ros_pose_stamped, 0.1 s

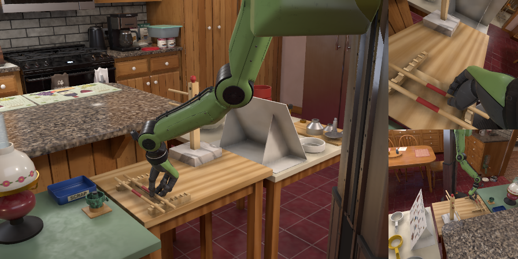R 395 -414 29, 38 9 -92, -67 -66 -34, 5, tips 15 36 124, 25 57 126, 7 57 125, -10 40 60. Base. Camera 166 660 602, 9 -94 -32, -100 -8 -3
pose: {position: {x: 0.3948, y: -0.4137, z: 0.0290}, orientation: {x: -0.897, y: 0.394, z: -0.158, w: 0.121}}
gripper: {position: 0.0052}
thumb: {thumb_x: 0.0151, thumb_y: 0.0365, thumb_z: 0.1244}
index: {index_x: 0.0246, index_y: 0.0566, index_z: 0.1256}
middle: {middle_x: 0.0068, middle_y: 0.0566, middle_z: 0.1251}
ring: {ring_x: -0.0099, ring_y: 0.0402, ring_z: 0.0596}
base: {forward: 0.0000, left: 0.0000, turn_left: 0.000}

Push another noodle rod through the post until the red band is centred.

pose: {position: {x: 0.3947, y: -0.4138, z: 0.0295}, orientation: {x: -0.897, y: 0.394, z: -0.158, w: 0.122}}
gripper: {position: 0.0000}
thumb: {thumb_x: 0.0158, thumb_y: 0.0487, thumb_z: 0.1203}
index: {index_x: 0.0229, index_y: 0.0502, index_z: 0.1236}
middle: {middle_x: 0.0063, middle_y: 0.0525, middle_z: 0.1234}
ring: {ring_x: -0.0099, ring_y: 0.0380, ring_z: 0.0585}
